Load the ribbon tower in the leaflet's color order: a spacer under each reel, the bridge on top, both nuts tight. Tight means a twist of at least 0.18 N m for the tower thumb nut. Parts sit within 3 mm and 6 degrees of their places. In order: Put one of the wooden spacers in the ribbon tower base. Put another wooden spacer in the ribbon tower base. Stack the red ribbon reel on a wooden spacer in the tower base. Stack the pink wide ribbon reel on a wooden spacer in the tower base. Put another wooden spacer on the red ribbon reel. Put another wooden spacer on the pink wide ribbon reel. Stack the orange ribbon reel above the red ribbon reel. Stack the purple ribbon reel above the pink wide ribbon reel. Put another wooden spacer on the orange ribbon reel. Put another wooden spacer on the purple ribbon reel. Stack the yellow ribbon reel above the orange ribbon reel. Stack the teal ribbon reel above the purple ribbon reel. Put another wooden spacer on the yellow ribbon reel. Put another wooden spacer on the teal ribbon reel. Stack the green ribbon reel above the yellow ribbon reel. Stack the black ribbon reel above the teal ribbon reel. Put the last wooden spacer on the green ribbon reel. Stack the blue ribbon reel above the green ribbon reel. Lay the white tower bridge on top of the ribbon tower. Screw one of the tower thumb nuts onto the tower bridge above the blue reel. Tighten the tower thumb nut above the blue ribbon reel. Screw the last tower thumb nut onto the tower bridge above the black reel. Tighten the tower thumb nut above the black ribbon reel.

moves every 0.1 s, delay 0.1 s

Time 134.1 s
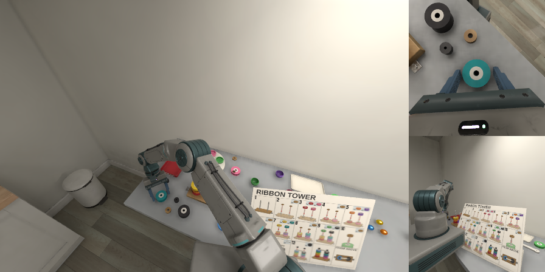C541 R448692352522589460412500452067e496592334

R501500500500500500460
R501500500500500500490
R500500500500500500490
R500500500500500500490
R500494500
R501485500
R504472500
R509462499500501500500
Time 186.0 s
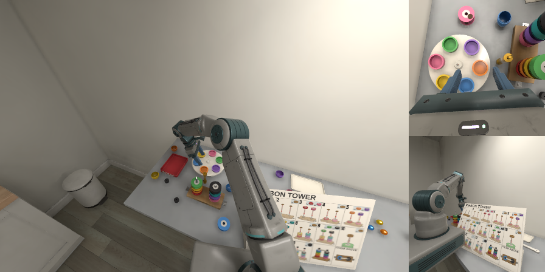C541 R502668396545589492483499401068e524575340

R490508529500480500500
R490509529501480500500
R490509529501479500500
R491508529501479501500
R490508529500479501500
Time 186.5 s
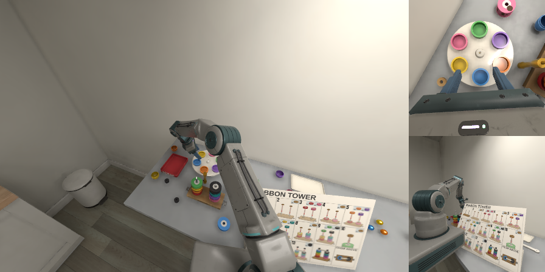C541 R497672410545589508519499402068e520584343

R489508529500480500500
R490509529500480500500
R490510529501480500500
R491509530501480501500
R490509529501479501500
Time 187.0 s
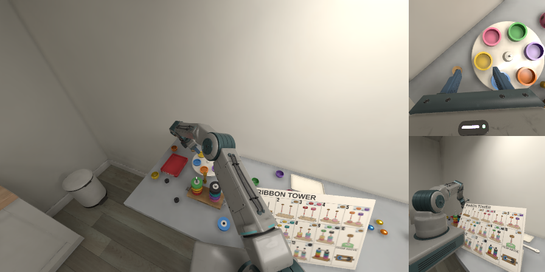C541 R491677427538589524555499417068e517594345

R490510528500480501500
R490510526500482500500
R492508520501486500500
R495506512501491500500
R498503505
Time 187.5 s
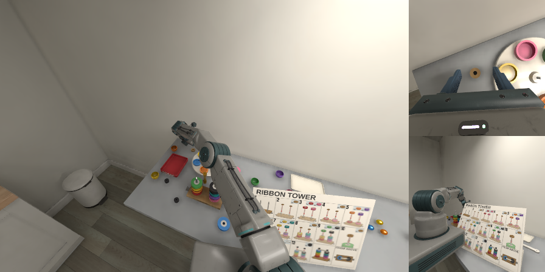C541 R487681439529589534577499437068e515606347

R499501502
hold
hold
hold
R500508499500500500474
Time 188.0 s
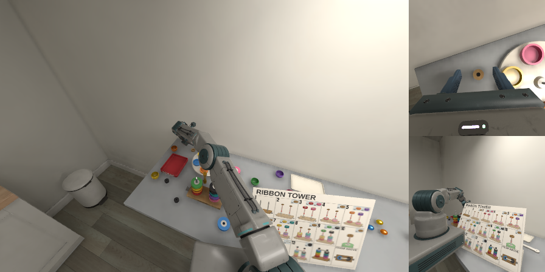C541 R486682441527589536581500441068e514608347

R501516498
R501521497
R501519498
R500516498
R500512499
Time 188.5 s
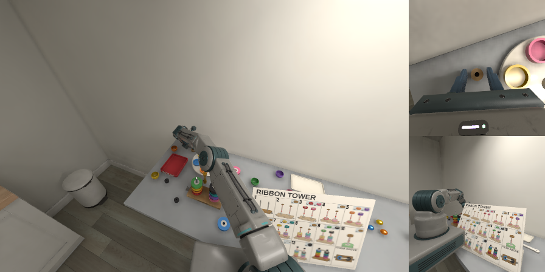C541 R486690440527589536581500441042e514612347

hold
hold
hold
hold
R500500500500500501460
R500500500500500501460
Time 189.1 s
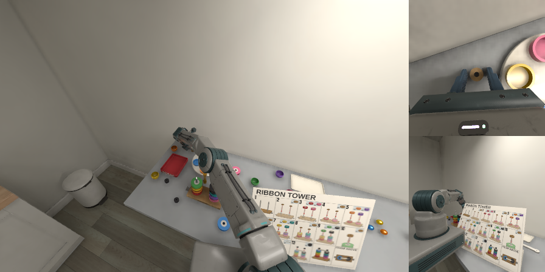C541 R486692440527589536581500441042e514614347

R501500500500500500471
hold
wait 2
R500498500
R500492499
R500483497500501500500e507485501
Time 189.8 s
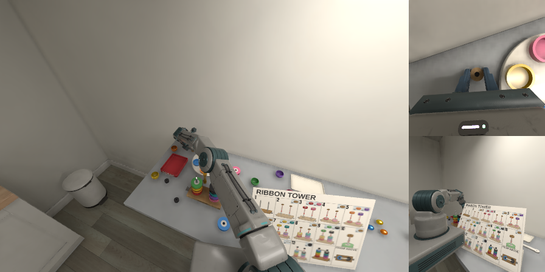C541 R486692440527589536581500441028e514613347

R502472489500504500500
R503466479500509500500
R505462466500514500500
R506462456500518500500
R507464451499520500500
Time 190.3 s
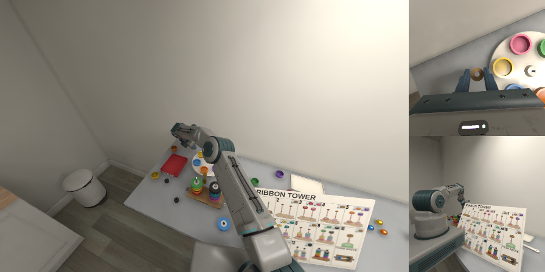C541 R487679433530589534574501432028e518596346

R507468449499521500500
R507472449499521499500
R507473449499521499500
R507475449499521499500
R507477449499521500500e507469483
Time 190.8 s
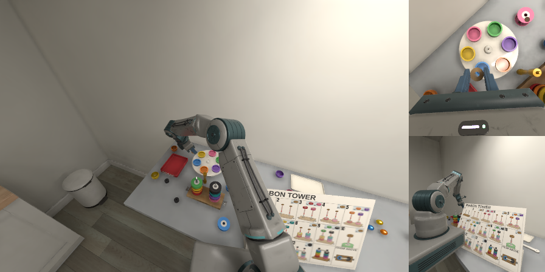C541 R490663408540589522546501411029e521572338

R507480448499522500500
R507481448499522500500
R506483449499521500500
R506485449499521500500
R506489449499521500500
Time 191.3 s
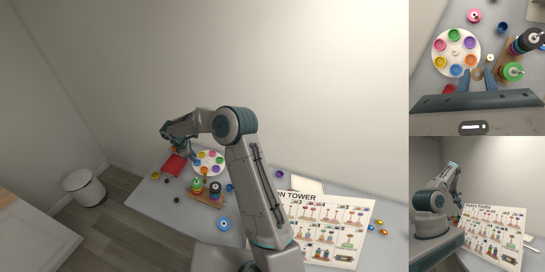C541 R494653382545589506511501401028e524556328

R506493450499521500500
R504500459499517500500
R503506471499513500500
R501509484499507500500
R501509493
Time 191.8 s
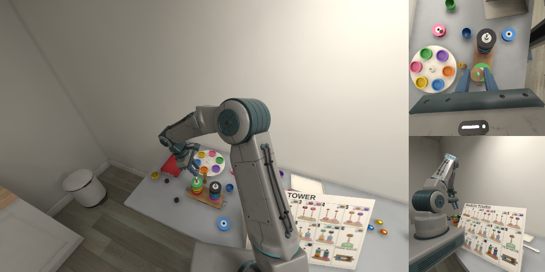C541 R496651361544589492481500402028e526548320

R500505498500501500500
R500502500
hold
hold
R500501500
R499503499
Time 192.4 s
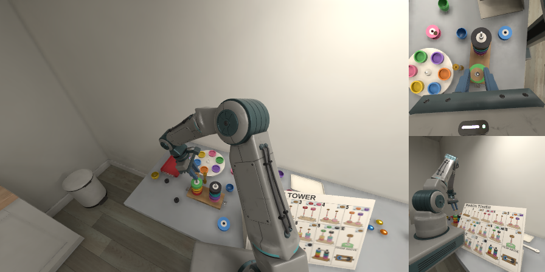C541 R496653359544589490478500403028e526548320

R499505499
R500505499
R500505500
R500505500
R500505500
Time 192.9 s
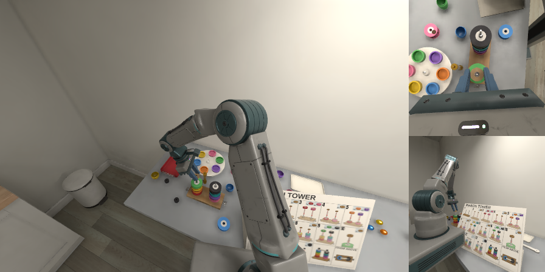C541 R496656358544589490478500403028e525549321

R500505500
R500505500
R500505500
R500505500
R500504499
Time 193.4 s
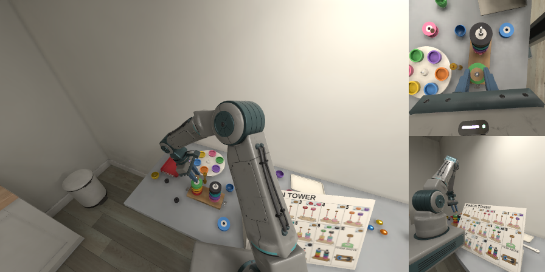C541 R496658358544589490478500403028e525550322

R500504499
R500503500
R501503500
hold
hold
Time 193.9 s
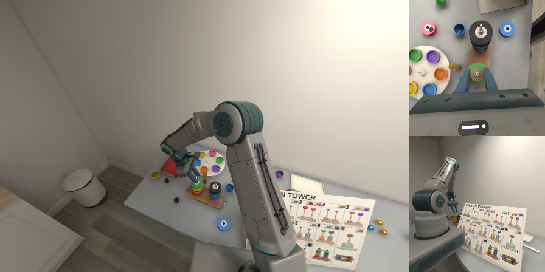C541 R496660358544589490478500402028e524551323

hold
R500508500
R500516500
R500518500
R500513500
hold
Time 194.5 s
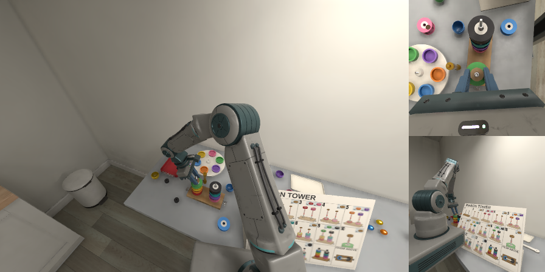C541 R496665358544589490478500403028e523554325

hold
R500501500
hold
hold
R500500500500500500540
R500500500500500500540
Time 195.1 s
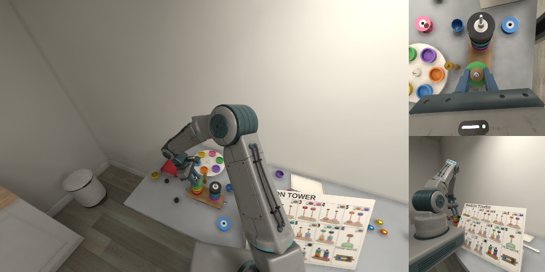C541 R496667358544589490478500403029e523554326

R501500500500500500527
hold
hold
R500500500
R500497500
R500491499
